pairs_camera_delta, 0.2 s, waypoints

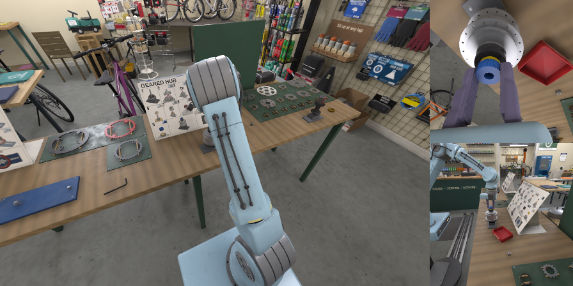R -18 -92 793, 0 71 71, -12 -70 70, 27. Camera 642, 0 -71 -71

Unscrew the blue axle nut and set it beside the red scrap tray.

position x=-6 y=+2 z=-1 rotation rx=+0.0 ry=-19.9 rz=-20.0 grip=-27
